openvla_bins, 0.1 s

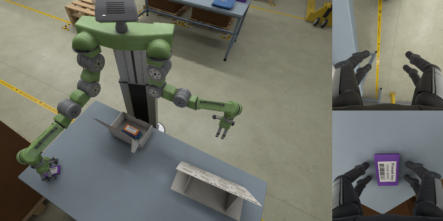R -718 381 1118, -2 59 81, 28 78 -56, 81, tips 19 -49 146, 18 48 146, -18 49 146, -18 -49 146. L 373 138 1202, -2 59 80, 39 -73 55, 80, tips 19 48 147, 18 -48 147, -18 -48 147, -18 48 147. Base. Camera 1959, 2 -59 -80

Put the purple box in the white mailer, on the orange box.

128 128 128 128 128 128 144 128 130 128 128 126 128 128 126 128 128 130 128 128 128 128 128 128 128 161 128 128 128 128 128 128 128 128 128 128 128 128 128 128 128
